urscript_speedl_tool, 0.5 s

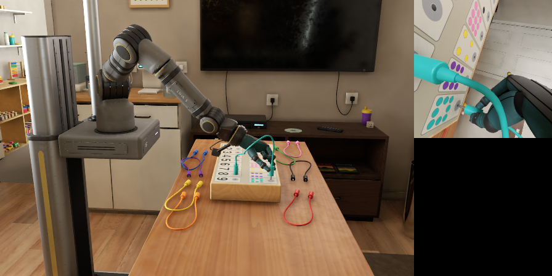R 181 372 1046, 44 62 -65, 82 0 57, 2, tips 13 29 104, 13 48 106, 5 38 53. Base. Camera 465, 0 26 97, 100 0 0

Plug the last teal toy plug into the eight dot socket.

speedl(in_tool([0.010, 0.001, 0.007, 0.00, 0.00, 0.00]), a=5)
rq_move(255)
set_thumb([0.002, 0.000, 0.000])
set_index([0.000, 0.002, 0.000])
set_middle([0.000, 0.000, 0.000])
set_base([0.000, 0.000, 0.000])
